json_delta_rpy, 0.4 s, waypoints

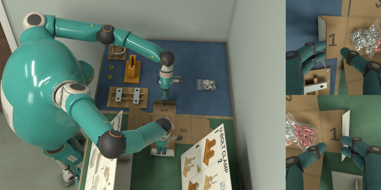R 327 -426 63, 15 21 -97, -52 -81 -26, 26, tips 0 -22 145, 12 21 147, -12 22 147. L 465 -217 62, -14 -22 -96, -52 -81 26, 26, tips 0 22 146, 12 -21 147, -12 -22 147. Base. Camera -184 -1197 1557, 30 55 -78, 88 -48 0

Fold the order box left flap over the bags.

{"right": {"position": {"x": -1.0, "y": -2.8, "z": 1.0}, "rotation": {"roll": 1.2, "pitch": -0.9, "yaw": 0.0}, "grip": 0.20, "thumb": {"thumb_x": 0.0, "thumb_y": -0.1, "thumb_z": 0.0}, "index": {"index_x": 0.0, "index_y": -0.7, "index_z": -0.4}, "middle": {"middle_x": 0.0, "middle_y": -1.9, "middle_z": -1.0}}, "left": {"position": {"x": 0.9, "y": 2.8, "z": 1.1}, "rotation": {"roll": -1.2, "pitch": 0.9, "yaw": 0.0}, "grip": 0.20, "thumb": {"thumb_x": 0.0, "thumb_y": 0.4, "thumb_z": -0.2}, "index": {"index_x": 0.0, "index_y": 0.9, "index_z": -0.4}, "middle": {"middle_x": 0.0, "middle_y": -0.2, "middle_z": -0.3}}, "base": {"forward": -0.1, "left": 0.1, "turn_left": 0.0}}
